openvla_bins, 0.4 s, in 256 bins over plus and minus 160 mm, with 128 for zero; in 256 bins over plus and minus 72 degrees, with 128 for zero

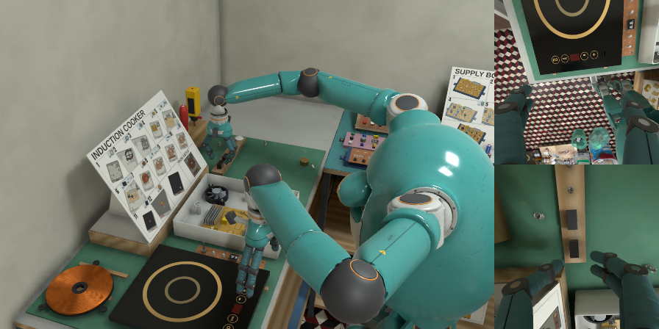R -95 -26 1678, -2 83 55, 95 19 -26, 40, tips 0 -29 145, 12 28 147, -12 28 147. L 30 227 1066, 0 83 56, 48 -49 73, 126, tips 0 75 145, 12 -74 147, -12 -74 147. Base. Camera 976, 1 -83 -55

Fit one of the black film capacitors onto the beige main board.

128 130 141 128 128 128 42 128 136 125 128 121 126 128 122 126 128 128 128 128 128 128 255 128 128 128 128 128 128 128 128 128 128 128 128
